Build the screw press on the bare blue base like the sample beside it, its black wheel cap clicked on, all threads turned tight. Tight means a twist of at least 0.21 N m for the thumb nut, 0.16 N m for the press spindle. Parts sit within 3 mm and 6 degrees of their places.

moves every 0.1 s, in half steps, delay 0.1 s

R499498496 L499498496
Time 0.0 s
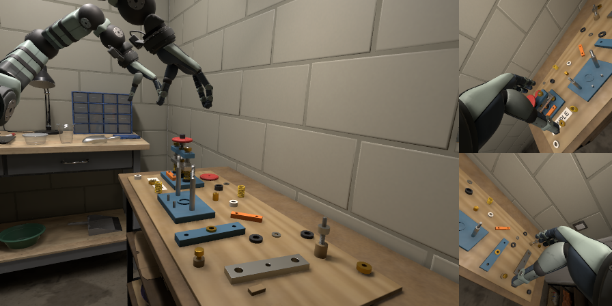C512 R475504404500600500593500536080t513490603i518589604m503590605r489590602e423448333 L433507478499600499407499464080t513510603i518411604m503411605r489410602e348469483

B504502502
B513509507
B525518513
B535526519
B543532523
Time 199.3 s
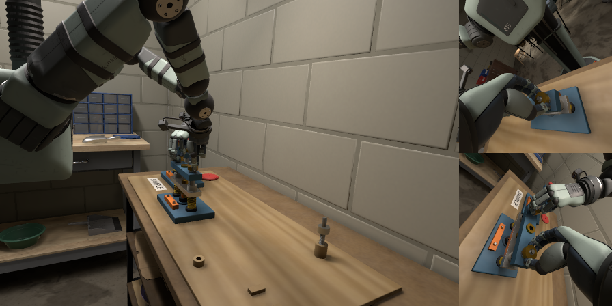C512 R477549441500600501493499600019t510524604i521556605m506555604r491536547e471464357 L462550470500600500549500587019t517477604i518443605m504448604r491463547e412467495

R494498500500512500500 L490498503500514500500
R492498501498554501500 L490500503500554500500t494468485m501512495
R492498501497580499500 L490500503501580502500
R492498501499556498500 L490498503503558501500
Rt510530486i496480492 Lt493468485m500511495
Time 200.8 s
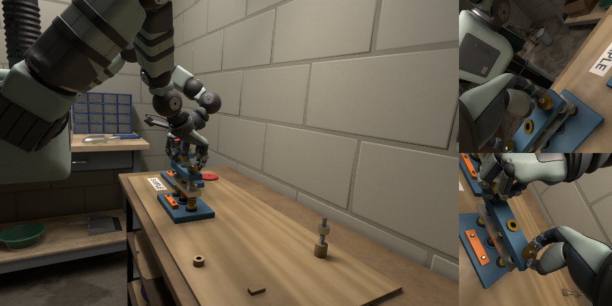C512 R477549441500600501568499574019t508525603i520557605m504555604r491536547e464457371 L460550469499600499593501536000t504455596i518448604m506452603r491463547e422468476

R495498504498562501500t517529486 Lt506512505i501499500m499497500r501502505
R495498504497558499500 Lt505527508i501489501m500486502r500501506
R494498506i497478491m501490496 Lt505532508i501487501m500485501r500502507
Ri498477491m501496499 Lt512538509r500501504
R492498513501502502500 Lt516538507
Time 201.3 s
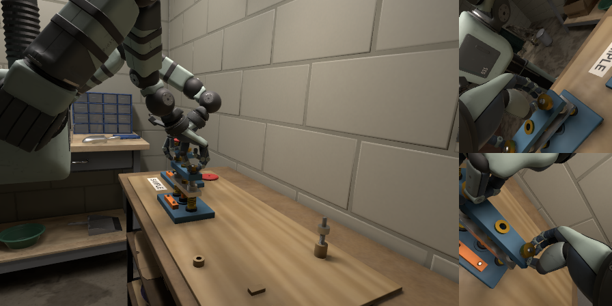C512 R478549439501600500588499548013t511527603i522557605m504549603r491536547e457453382 L460549469499600500593501535014t501464598i520436605m506437605r491466555e422468476

Ri495476490 Lt515539505i500499500r500500501
Lt519533501
Lt503502500
Rt516529485i502480492m500498499 Lt498488501
Lt495485501
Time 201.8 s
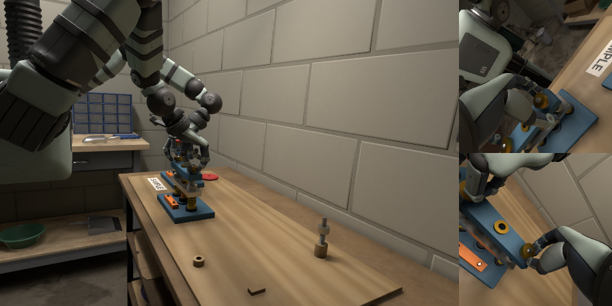C512 R478550440500600499588500547013t510526603i514556605m504548602r491536547e457453382 L461550471499600500593501537051t518499604i520435605m505436605r491466555e422468477

L492496502t496490500
hold
Rt514527486i498478491m500499500
Lt499499500
hold
Rt510517494i500486496 Lt500502500i500498500m500497501
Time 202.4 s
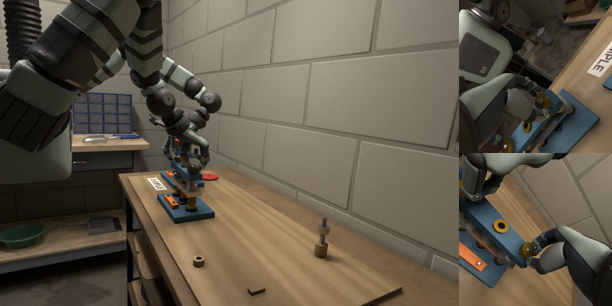C512 R478550439501600499588500547013t511527603i518556605m505548603r491536547e457453382 L461550470499600500593500537038t513486605i520435605m505436605r491466555e421467476

R489494516t502503500i500497500m500500499
Rt500499500i500501500m500501500 L497498503t500502500
R488494514 L497496503m500499500
R489494512t503500499i500501499m500500499 L494496502
R490494509i500501500m500500499 L494496500
R492490509t504498500i500504500m500502499 L496494499
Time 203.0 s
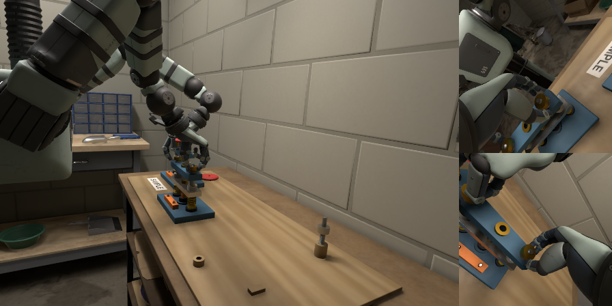C512 R478549440500600500588500547020t508523603i518559605m504551604r491536547e456453382 L461549471499600500593500537042t513488605i520434605m505433606r491466555e421467476

R494484508t505493501i501508500m501509500r500499503 L496488501
R503480503t506488501i501511500m502515500r500498505 L497480503500496500500
R520478496t503490501i501507500m502516501r500498506 L496474501502494499500
R538480488t500495500i501502500m501508501r500499505 L497472499502494499500
R557488481i501499500m500501501 L499474496500494500500
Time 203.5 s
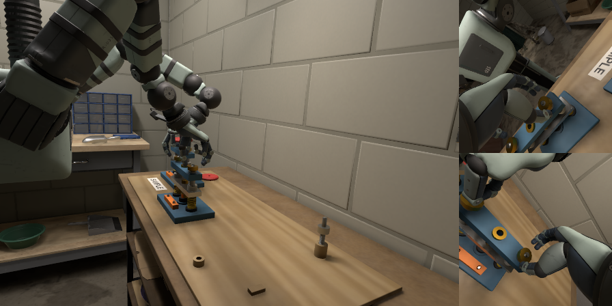C512 R480545441500600500588500547046t514511604i519569605m506569604r491534552e457452377 L460545471500600501592500540042t513488605i520434605m505433606r491466555e419465478

R572498476t499501500i500498500r500500502 L499482498
R579506476i500498500m499498500
R575512478 L498498501
R560516483m500499500
R542518486
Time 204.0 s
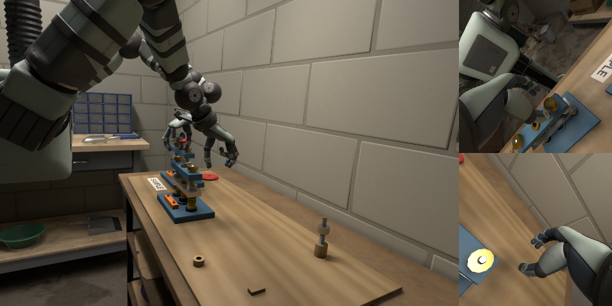C512 R497545435499600500588500547043t513511604i520567605m505567605r491534555e464456370 L461542471500600500591500542042t513488605i520434605m505433606r491466555e418465479

R523516493 L496498499
R510512497
hold
hold
R497498499
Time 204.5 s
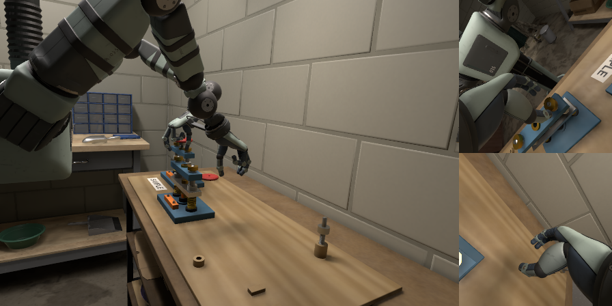C512 R504549433500600500588500547043t513511604i520567605m505567605r491534555e468460368 L461542471500600500591500542042t513488605i520434605m505433606r491466555e418465479

hold
hold
hold
L500500500
R498496501
hold
